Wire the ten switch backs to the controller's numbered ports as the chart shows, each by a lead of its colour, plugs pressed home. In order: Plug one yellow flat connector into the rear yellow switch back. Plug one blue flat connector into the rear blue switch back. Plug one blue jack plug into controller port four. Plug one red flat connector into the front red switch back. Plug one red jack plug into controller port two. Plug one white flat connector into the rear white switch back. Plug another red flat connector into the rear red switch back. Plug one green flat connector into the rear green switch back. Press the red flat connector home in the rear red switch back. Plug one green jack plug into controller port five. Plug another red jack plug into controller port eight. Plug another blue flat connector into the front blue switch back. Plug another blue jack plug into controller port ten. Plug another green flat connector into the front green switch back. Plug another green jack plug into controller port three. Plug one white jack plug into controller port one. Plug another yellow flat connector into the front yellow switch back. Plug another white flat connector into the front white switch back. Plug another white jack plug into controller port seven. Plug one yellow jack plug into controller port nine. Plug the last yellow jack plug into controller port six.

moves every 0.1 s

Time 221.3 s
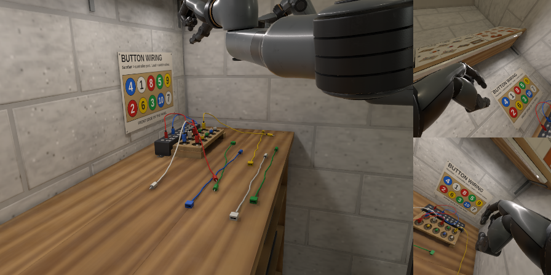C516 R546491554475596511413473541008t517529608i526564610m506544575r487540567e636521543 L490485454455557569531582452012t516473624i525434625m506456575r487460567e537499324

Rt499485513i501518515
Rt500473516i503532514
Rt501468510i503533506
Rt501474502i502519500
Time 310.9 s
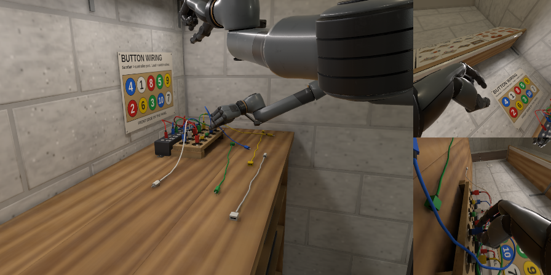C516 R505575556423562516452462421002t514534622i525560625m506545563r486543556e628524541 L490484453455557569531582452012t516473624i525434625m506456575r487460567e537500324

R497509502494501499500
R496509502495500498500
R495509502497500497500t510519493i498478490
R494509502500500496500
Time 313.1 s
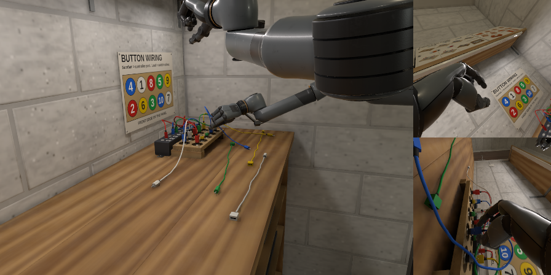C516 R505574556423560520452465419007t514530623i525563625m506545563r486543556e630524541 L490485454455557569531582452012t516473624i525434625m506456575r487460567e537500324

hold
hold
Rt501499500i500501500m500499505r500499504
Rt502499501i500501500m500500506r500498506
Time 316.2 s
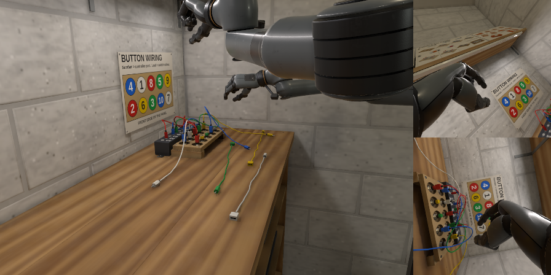C516 R523542547455566560411461476014t516526624i525568625m506544575r487541566e655523538 L490485454455557569531582452012t516473624i525434625m506456575r487460567e537500324

Rt500471500i503530500
Rt501467497i503530497
Rt500476496i502520496
hold
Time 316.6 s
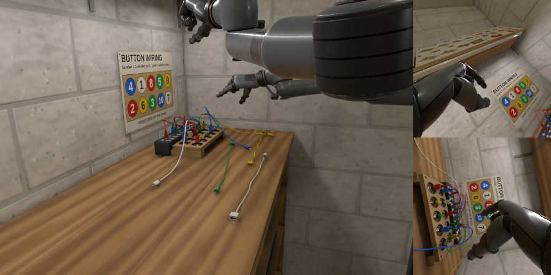C516 R523542547455566560411461476065t517491623i529603625m506544575r487541566e655523538 L490485454455557569531582452012t516473624i525434625m506456575r487460567e537500324

hold
hold
hold
R502502499498502499500t500505501i500499500
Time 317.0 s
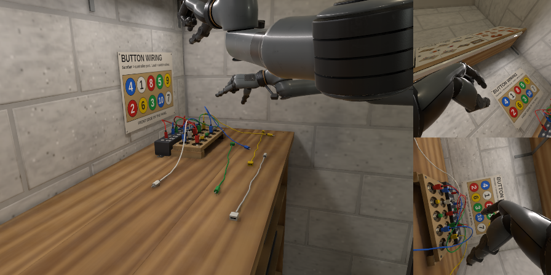C516 R523542547455566560411461476070t516487622i529605624m506544575r487541566e655523538 L490485454455557569531582452012t516473624i525434625m506456575r487460567e537500324

R503503498496504496500t500513502i499494501
R505506495492507492500t500516499i499489501
R507509494488510489500t501514495i499486499
R508514494483511486500t501512489i499488495
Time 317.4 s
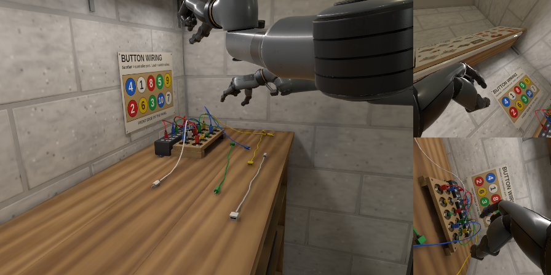C516 R526546545471579554405470492044t517506620i528590624m506544575r487541566e652521540 L490485454455557569531582452012t516473624i525434625m506456575r487460567e537500324

R508518495479510483500t500512486i499488488
R506522497477506482500t500511490i499488486
R504523499475501483500t500510495i499490490
R503523501474496484500t500509498i499490495
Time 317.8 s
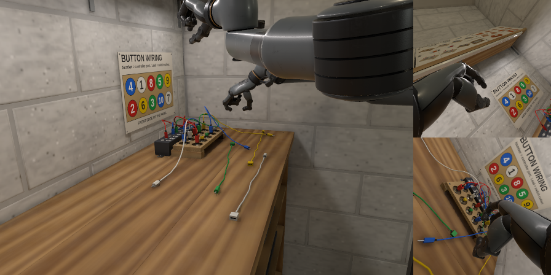C516 R530557544497597524400496505023t517520608i527575609m506544575r487541566e645516544 L489485454455557569531582452012t516473624i525434625m506456575r487460567e537500324

R503524502473492486500t500510499i499490499
R502523501474489488500t500503500i500499500
R502523501475486490500t500502499i500497499m500500498r500500499
R502523501475483492500t500497500i500496500m500501500r500500501
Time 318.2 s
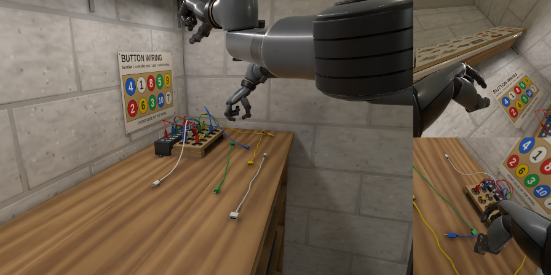C516 R532567544514598488402512485014t517526607i526569608m506544574r487541566e638514546 L490485454455557569531582452012t516473624i525434625m506456575r487460567e537500324

R502523500475482494500t500501500m500500501r500500501
R502524499479483496500t500502500i500496500m500500501 L500500500
R502527498483486497500t500504500i500498500
R503526497489490498500t500501499i500498499
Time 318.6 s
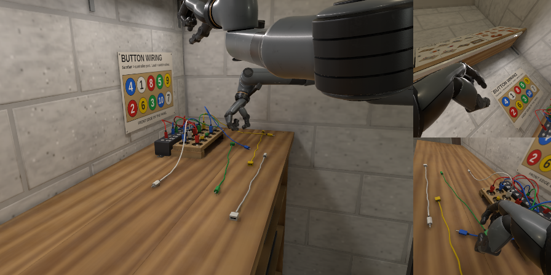C516 R533576543524591467408511462010t517527607i526564609m506544575r487541567e626519544 L490485454455557569531582452012t516473624i525434625m506456575r487460567e537500324

R503524497493494499500t501505498i500493497m500500497r500500497
R503518498497497499500t500499500i500499500m500500499r500499500
R502512499t500503499i500497499m500500499r500500499
R501506500t499499501i500504502m500500502r500500501
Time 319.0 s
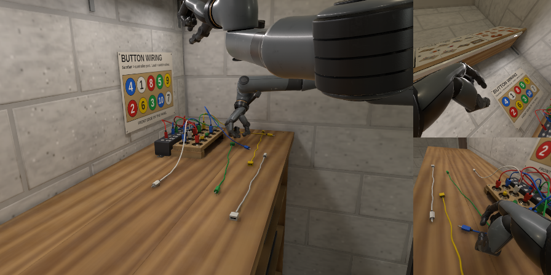C516 R534585542528588463411509456005t518530606i525560607m506544573r487540566e621522542 L490485454455557569531582452012t516473624i525434625m506456575r487460567e537500324

hold
hold
hold
R502501497503502501500
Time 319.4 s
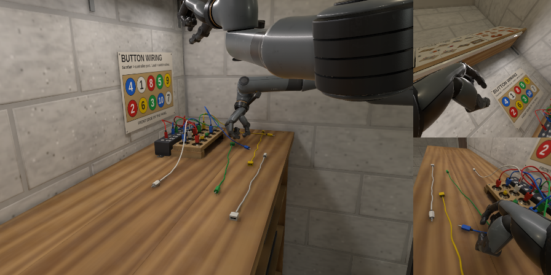C516 R534585542528589463411510456008t517529607i525564609m506544575r487540566e621523542 L489485454455557569531582452012t516473624i525434625m506456575r487460567e537500324

R503504493505503503500
R506506488509504506500
R508508484512506507500
R508510482512506507500
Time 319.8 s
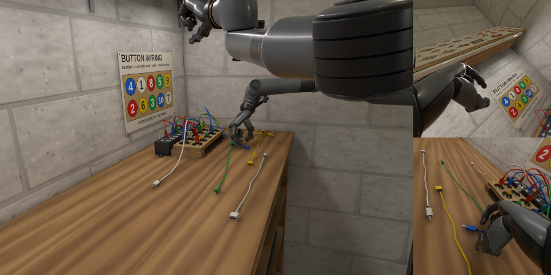C516 R536588537518595475407508464008t517529607i525564609m506544575r487540566e633523542 L490485454455557569531582452012t516473624i525434625m506456575r487460567e537500324

R506510485509505506500
R503510491505503504500
R501510496502501502500
R500508499501500500500
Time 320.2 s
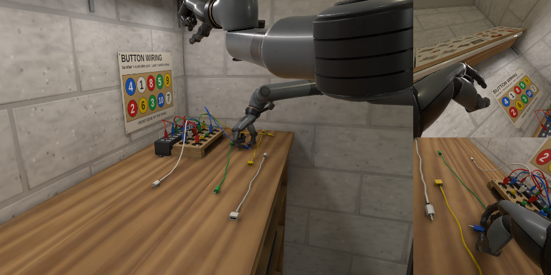C516 R537592533512597481406505468008t517529607i525564609m506544575r487540566e639524540 L490485454455557569531582452012t516473624i525434625m506456575r487460567e537500324

R500505500
hold
hold
hold
hold
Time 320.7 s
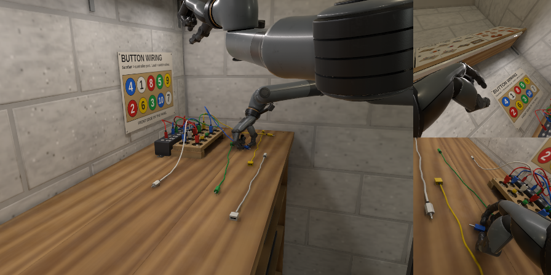C516 R537593533512597481406506468008t517529607i525564609m506544575r487540566e639525540 L490485454455557569531582452012t516473624i525434625m506456575r487460567e537500324

R499500500500496500500t500502500i500497500
R499500500500492500500t500505500i499495500
R500502500500493500500
R500504500i499495500
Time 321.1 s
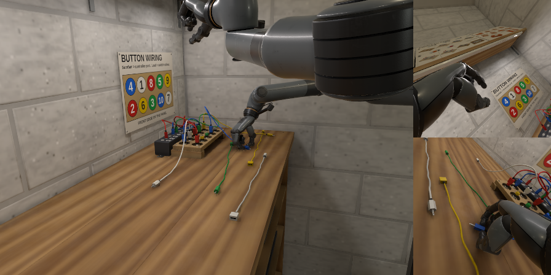C516 R537594533513598483409505460002t517533607i525559609m506544575r487540566e637525540 L489485454455557569531582452012t516473624i525434625m506456575r487460567e537500324

Rt500497500i500499500
Rt501502498i500496498m500500498r500500499
R502503501t502508496i500492495m500500497r500500497
Rt502513495i499489494m500500497
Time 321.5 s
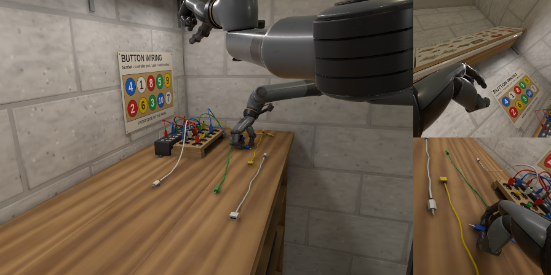C516 R537594533514598483409506460000t517533606i525556607m506544573r487540564e636525540 L490485454455557569531582452012t516473624i525434625m506456575r487460567e537500324

Ri499491495m500500497r500500497
Rt502512496i499490496m500500497r500500497
Rt503512495m500500497r500500497
Rm500500497r500500497
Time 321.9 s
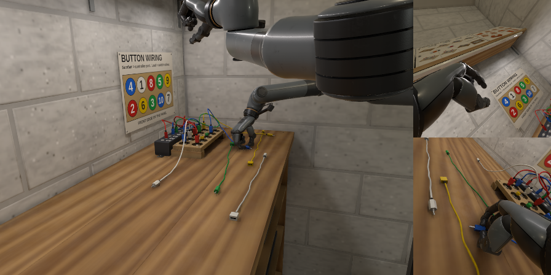C516 R537594533514598483409506460000t516534606i525556608m506544569r487540561e637525540 L490485453455557569531582452012t516473624i525434625m506456575r487460567e537500324

Ri499490495m500500497r500500497
hold
Rm500500497r500501498
R500499501
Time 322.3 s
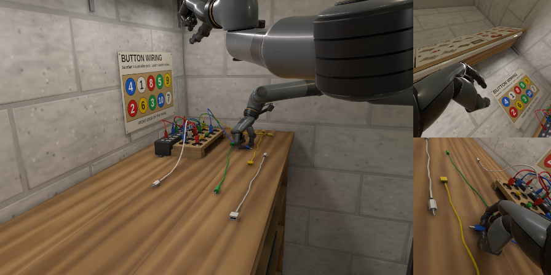C516 R537594533514598483409506460000t516534606i525556608m506544566r487541558e637525540 L490485453455557569531582452012t516473624i525434625m506456575r487460567e537500324

R500495501
R499486502t503510495i499491495m500501498r500501499
R497476503501501501500t503506498i500495498
R494466506502502501500t503505498i500496498r500501499
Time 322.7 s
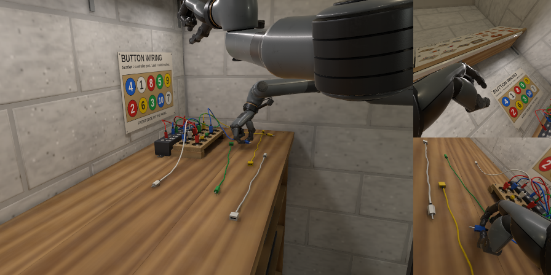C516 R536586535513598483408505461000t516534607i525556608m506545563r487542557e637523542 L490485454455557569531582452012t516473624i525434625m506456575r487460567e537500324

R491458511503503501500
R486452516504503502500
R482449520505504502500e491479511
R480449522505505502500
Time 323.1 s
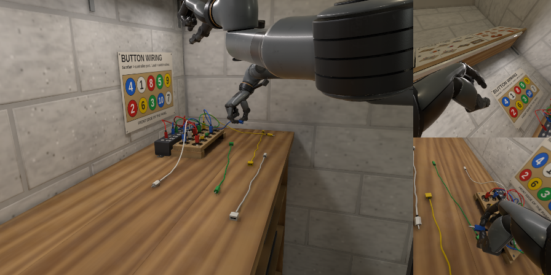C516 R529565542509599489406505466000t516534607i525556608m506545563r486543556e636515546 L490485454455557569531582452012t516473624i525434625m506456575r487460567e537500324

R478451524507506503500
R475461528509508505500
R471470532511510507500
R467482536514512508500
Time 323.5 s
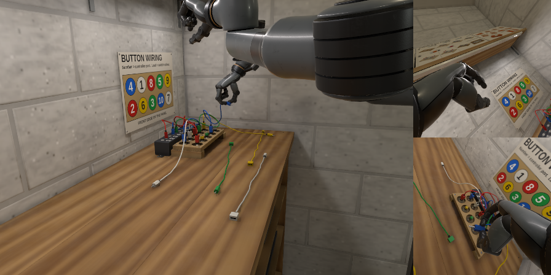C516 R519551554502600500403502477000t516534607i525556608m506545563r486543556e629510548 L490485453455557569531582452012t516473624i525434625m506456575r487460567e537500324

R463491541517514509500t503508496i500494497
R461497543518515509500t503509496i500493496
R459499543519515508500t503510495i499491495
R460500542520515507500t503511495i499490495
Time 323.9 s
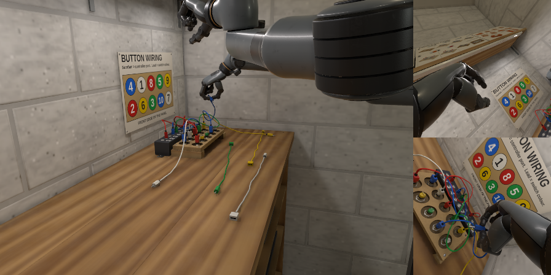C516 R500548575493595529400493500000t516534607i525556608m506545563r486543556e617511546 L490485454455557569531582452012t516473624i525434625m506456575r487460567e537500324

R460501541520515507500t503513494i499489494
R463508537518512506500
R467515531515509504500t504514494i499488494
R473525524510506502500
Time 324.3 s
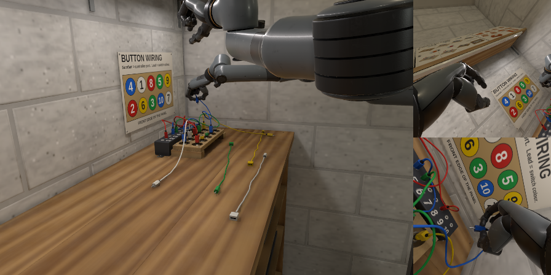C516 R485551592494586551402485514000t515535607i525555608m506545563r486543556e599514539 L490485454455557569531582452012t516473624i525434625m506456575r487460567e537500324

R478532518506504501500
R484536512
R489535507502500501500
R494530503
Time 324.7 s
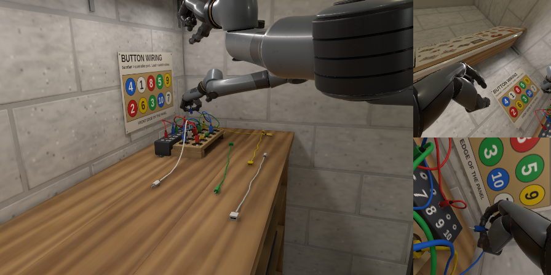C516 R479563597495584554403484516000t515535607i525555609m506545563r486543556e584514529 L489485454455557569531582452012t516473624i525434625m506456575r487460567e537500324

R497524501
R499517501t505511494i499490494
R500510500t504507497i499494497
Rt504506498i499495498
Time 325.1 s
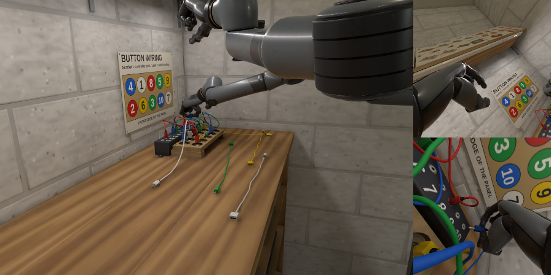C516 R478571597494583555403483516000t516534607i525556609m506545563r486543556e578514523 L489485454455557569531582452012t516473624i525434625m506456575r487460567e537500324

R501502500t504506497
hold
hold
hold
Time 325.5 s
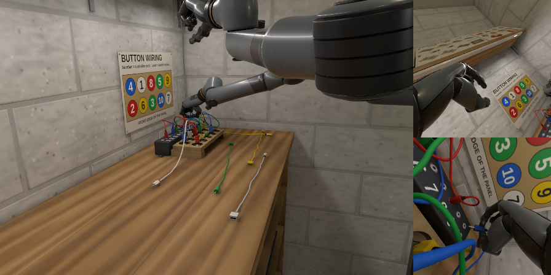C516 R478571597494583555403483516000t517534607i525556609m506545563r486543556e578514523 L490485454455557569531582452012t516473624i525434625m506456575r487460567e537500324

R500500497505500500500
R501500495510501501500
R502501494512501502500t503508496i500494496
R501501494511500502500t503509496i500492495
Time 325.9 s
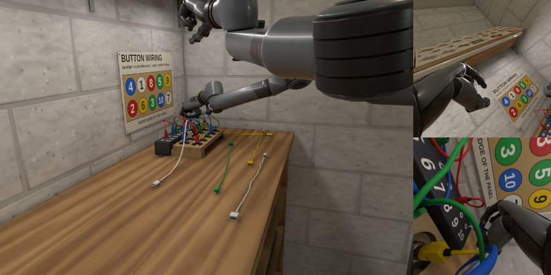C516 R478571595494577564403480514000t517534607i525556609m506545563r486543556e583519524 L490485454455557569531582452012t516473624i525434625m506456575r487460567e537500324

R500502498507500501500t503510495i499491495
R499502502t503509496i500492496
R498502504t502507497i499494497
R498503504
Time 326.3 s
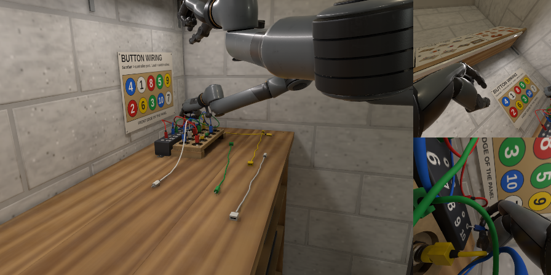C516 R478572596493573568403479513000t517534607i525556609m506545563r486543556e582519523 L489485454455557569531582452012t516473624i525434625m506456575r487460567e537500324

R499503502
R500502501
R501503498
R501502496
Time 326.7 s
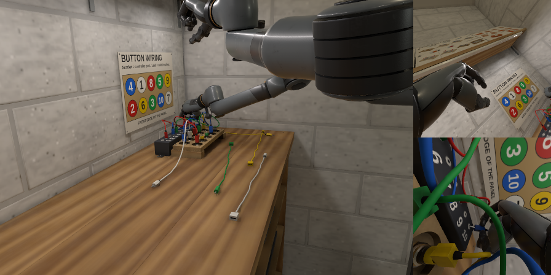C516 R477573596493573568403479513000t516534607i525556609m506545563r486543556e580519521 L490485454455557569531582452012t516473624i525434625m506456575r487460567e537500324

R502501496
R503501496
R502502495499500500500t503508497i499493496
R501502494498500499500t503509496i499491495
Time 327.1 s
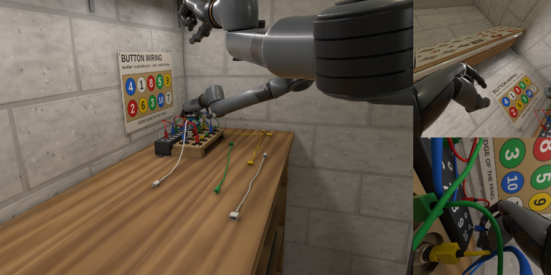C516 R478573594493573568403479513000t516534607i525556609m506545563r486543556e583521523 L490485454455557569531582452012t516473624i525434625m506456575r487460567e537500324

R500503493493500499500t504510495i499490494
R500502493488500500500t504511495i499489494
R500502494484500499500t503512495i499487492
R500502495482499499500t503513494i499486492
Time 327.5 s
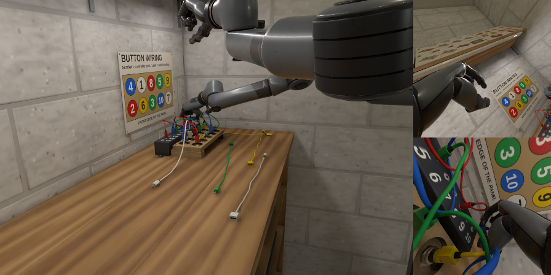C516 R478573592494584554403482517000t515535607i525556609m506545563r486543556e584519525 L490485454455557569531582452012t516473624i525434625m506456575r487460567e537500324

R499502494488499500500
Rt505513494
R500501496
R500501497499500499500
